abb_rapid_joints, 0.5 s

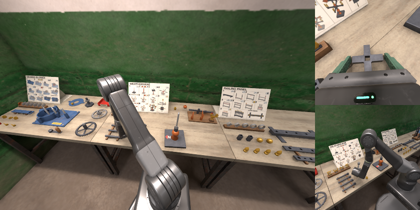R joints -47 61 103 -77 48 -22, 510 227 19, 55 -47 -69, -65 -76 0, 102. Torso joints 421. Base. Head 7 38. Camera -83 13 736, 79 10 -61, 12 -99 0
MoveAbsJ [-47.1,60.6,103.0,-76.9,47.7,-22.4], vmax, fine, tool0;
g_MoveTo 101.6;
Set_torso [421.4];
Set_base [0.0,0.0,0.0];
Set_head [7.1,37.5];

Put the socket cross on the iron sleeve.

MoveAbsJ [-47.2,59.4,103.3,-76.0,48.0,-23.6], vmax, fine, tool0;
g_MoveTo 73.7;
Set_head [7.0,37.6];
